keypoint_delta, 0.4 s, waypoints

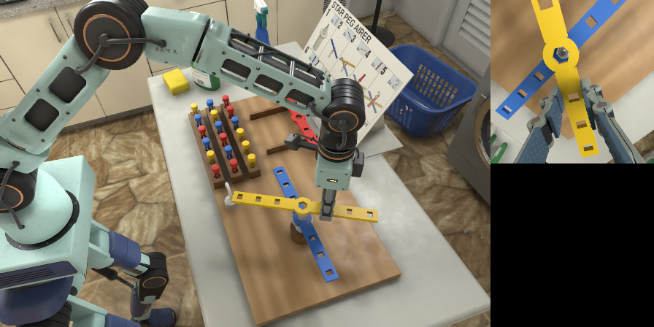R 120 689 456, 0 100 1, 21 -1 98, 25. Base. Camera 843, -6 76 65, 100 8 0

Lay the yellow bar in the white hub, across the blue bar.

R501533500504500525494501475 B500500500
